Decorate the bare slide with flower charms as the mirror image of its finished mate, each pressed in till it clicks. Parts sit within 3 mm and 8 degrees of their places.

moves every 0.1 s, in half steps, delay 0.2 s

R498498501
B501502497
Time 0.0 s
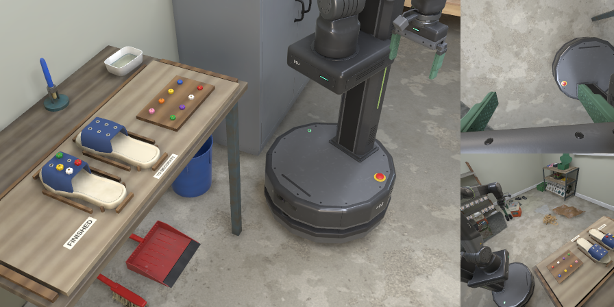C543 R612687525500600500436500577110e596589608

B505508491
B511516482
B516524473
B521532464
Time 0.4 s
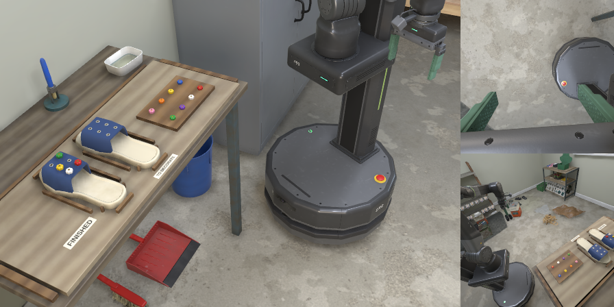C543 R610686523500600500438500578110e596589606

B526538457
B530543451
B533547445
R498500501 B536551441
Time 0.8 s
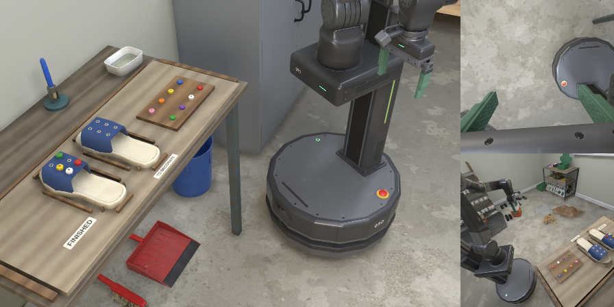C543 R598687504500600500447500585110e593589590

B538553438
B539554436
B539554436
B539554437
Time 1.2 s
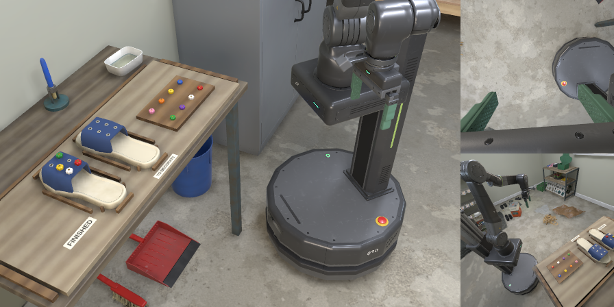C543 R573687478500600500464500593110e585589564

B537552440
B534548443
B531544448
B527539455
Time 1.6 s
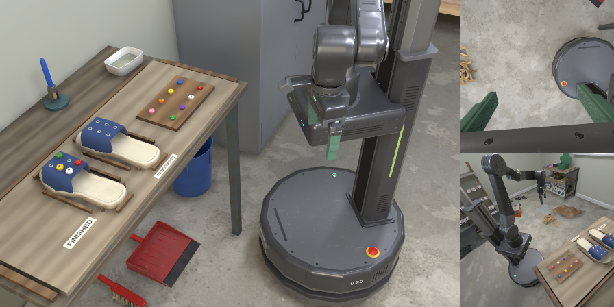C543 R542687456500600500482500598110e570589539

B523533462
B518526469
B513519478
B507512487
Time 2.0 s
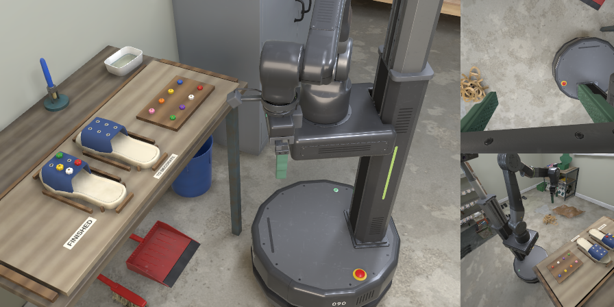C543 R519687446500600500496500600110e557589523

hold
hold
hold
hold
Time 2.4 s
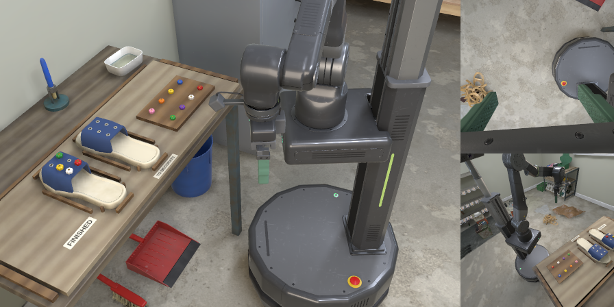C543 R513687443500600500499500600110e552589518

hold
hold
hold
R495500516500500500460
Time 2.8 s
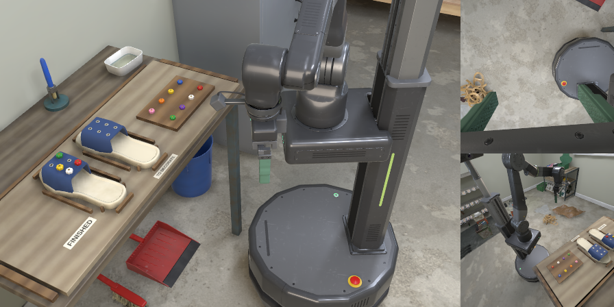C543 R513687443500600500499500600110e552589518

R488504532500500500460
R480506550500500500460
R476508567500500500460
R469510584500500500460
R465512596500498500463
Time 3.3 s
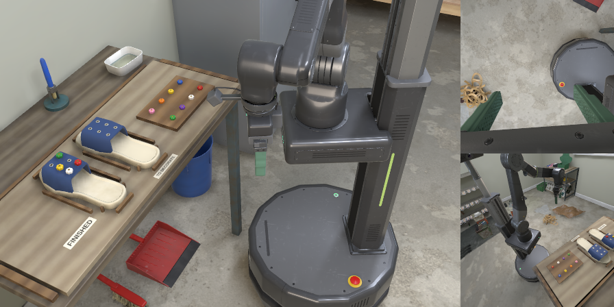C543 R511688450500600500499500600087e552588521

R462514600
R462514600
R463516601
R463518601
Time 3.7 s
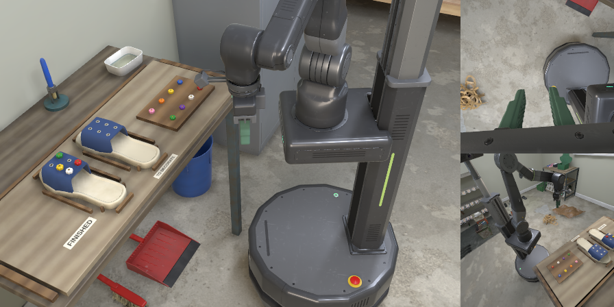C543 R503691469500600500498500600031e554586532

R462518600
R462518600
R462518600
R462520600
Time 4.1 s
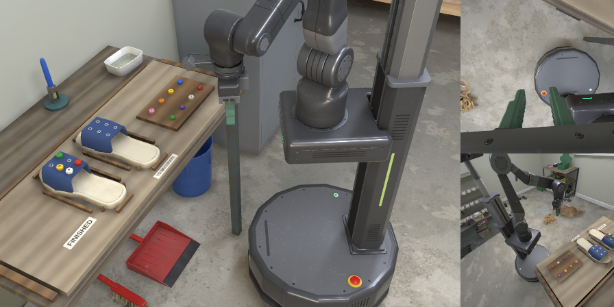C543 R495694492501600499498501600031e556585539

R461522598
R461524598501498502500
R461526598
R463526597
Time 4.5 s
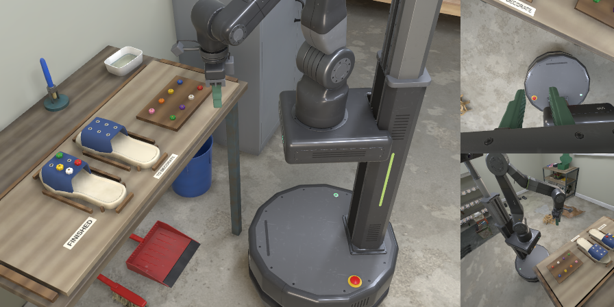C543 R487699513500600499498501600031e555585541

R463528597
R463532597
R463536597
R464540594
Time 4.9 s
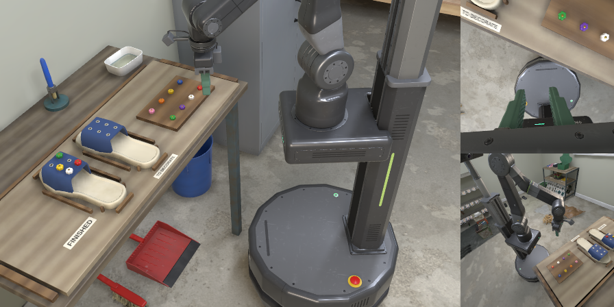C543 R479705535500600499497501600031e548586541

R464544591503498501500
R464550587
R470556577
R475558565
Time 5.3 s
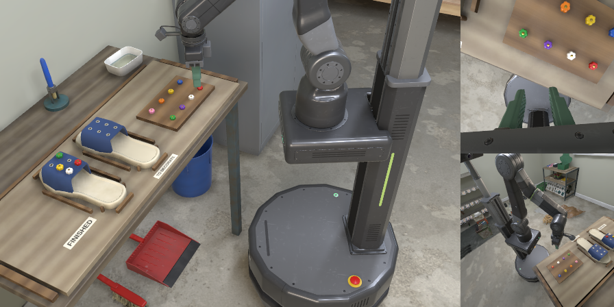C543 R471714555500600499497501600031e534588544

R482556545
R490550527
R495534512
R499520503
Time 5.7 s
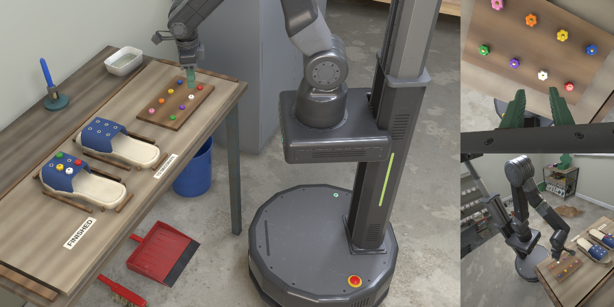C543 R466726570500600499496501600031e517594549

R502508499
R502502499
hold
hold
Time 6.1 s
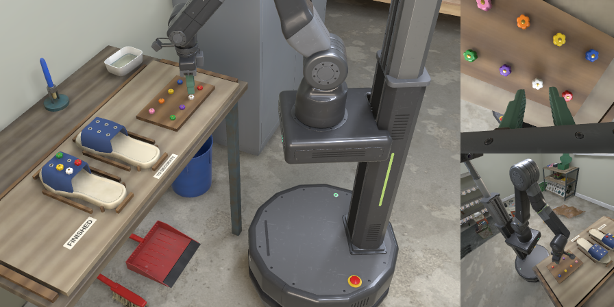C543 R465732571500600500496500600031e512596550

R500504500
R498510501
R498516501
R500520500
R500522500
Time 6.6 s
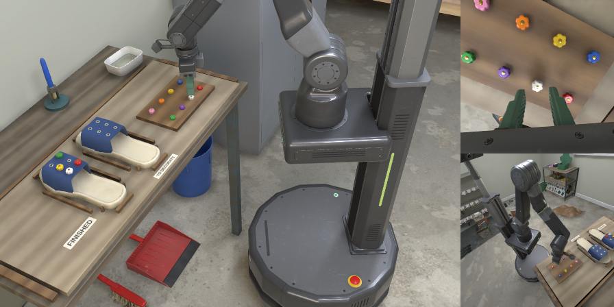C543 R464734571500600500496500600031e511597550

R500522500
R503518501
R503512501
R502506499
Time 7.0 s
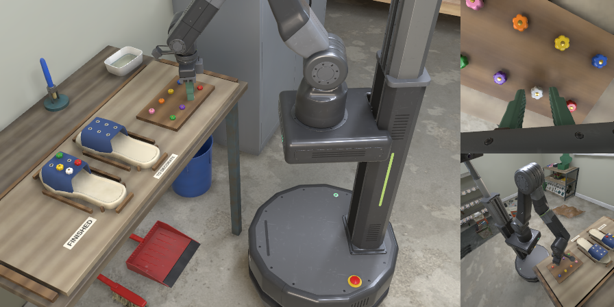C543 R464739571500600500496500600031e506600551

R502502499
hold
R502500499500500500468
hold
hold
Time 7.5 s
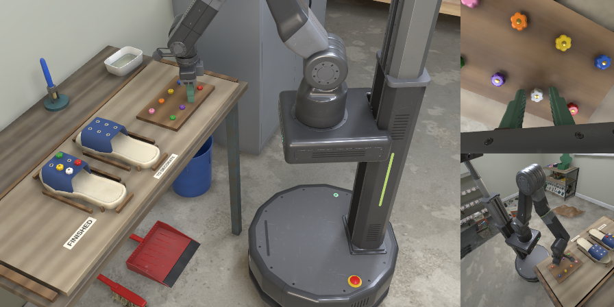C543 R464740571500600500496500600031e505601551

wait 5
R503498501
hold
hold
R502498499
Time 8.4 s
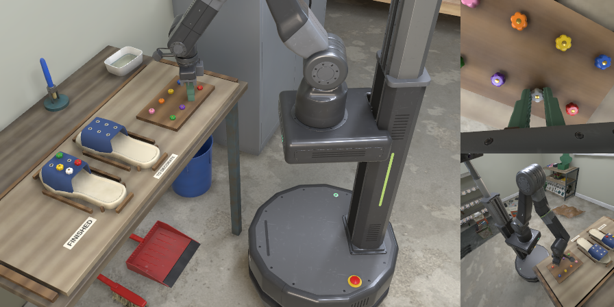C543 R464740571500600500496500600016e504601551

hold
R502496499
R502490499
R502478499
R496464493500504500500
R487452485500508500500
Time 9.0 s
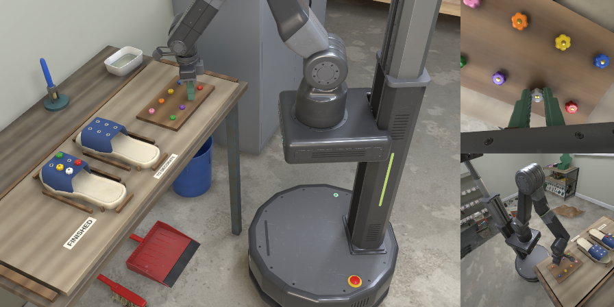C543 R464739571500600500496500600016e505600551

R471444468500512500500
R456440454500516500500
R445448444500518500500
R439458438500518500500
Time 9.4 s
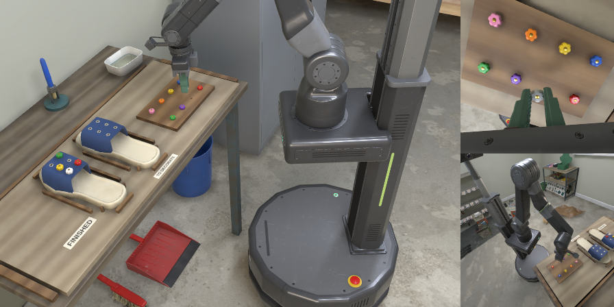C543 R459728566500600500504500600016e512596548

R436466435498518501500
R433474435498518501500
R431482431500518500500
R431488431500518500500
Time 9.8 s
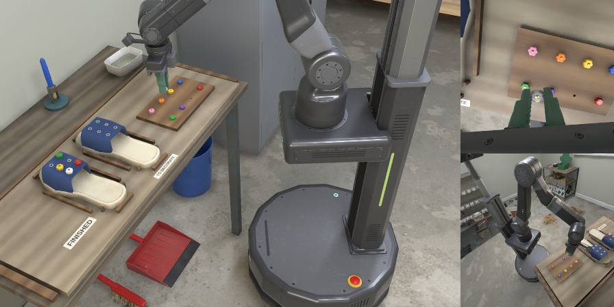C543 R445719553500600500518500598016e513596542

R431492431498518501500
R433496430498518501500
R437502434498518501500
R441506441498518501500
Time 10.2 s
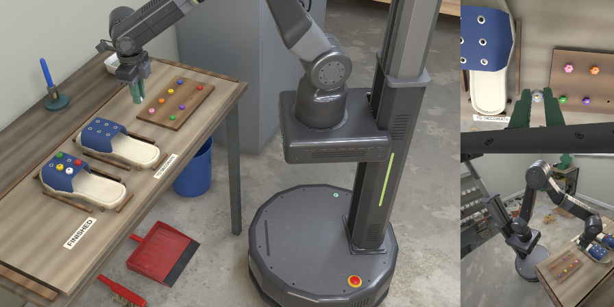C543 R429716537501600500532500595016e504601535

R454508455499516503500
R468510468501512502500
R482508480500508500500
R491508489498504501500
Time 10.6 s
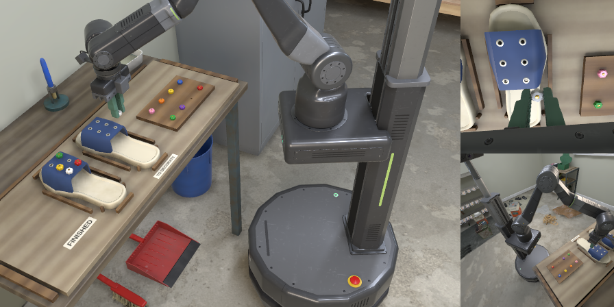C543 R418718525500600500544500590016e496608529

R497504495498502501500
hold
hold
hold
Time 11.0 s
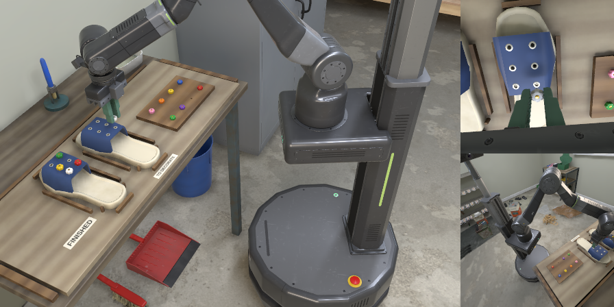C543 R415720523500600500546500589016e493610527

hold
hold
R502498503
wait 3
R502506499
R500516500
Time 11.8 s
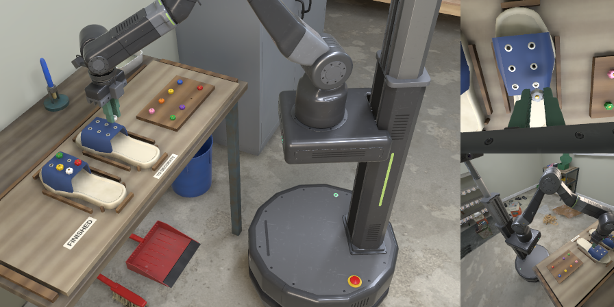C543 R415720523500600500546500589016e493610527

R500518500
R500516500
R502514499
R503514501
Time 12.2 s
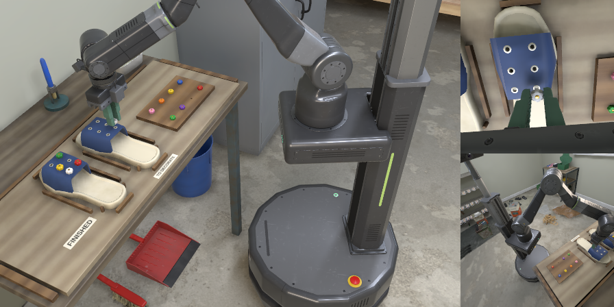C543 R415723523500600500546500589016e492612527

R503512501
R501512502
R503514501
R503516501
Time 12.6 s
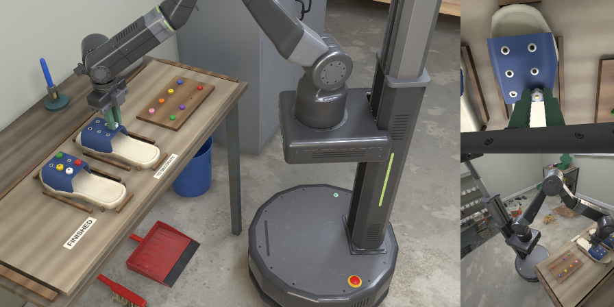C543 R415726523500600500546500589016e490613526

hold
hold
R503506501
R503500501500500500510
R503498501500500500509
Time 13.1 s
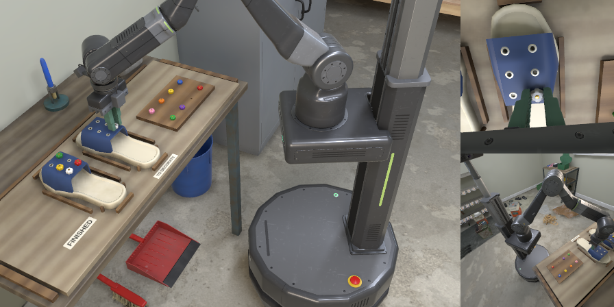C543 R415727523500600500546501589016e490613526

hold
hold
hold
hold
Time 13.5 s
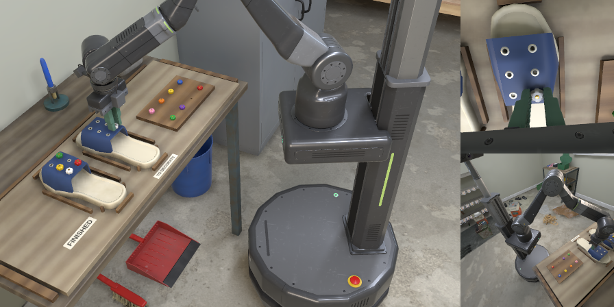C543 R415727523500600500546500589016e490613526

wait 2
R503486501
R505474504
R516466516500504500500
R530464533500508500507
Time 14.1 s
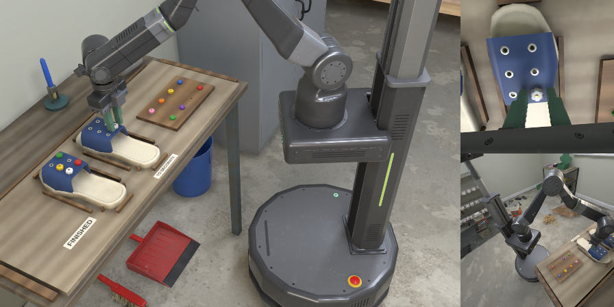C543 R415726523500600500546500589025e490613526

R547468551500512500500
R559474563500514500500
R564480569500516500500
R567486574500516500500
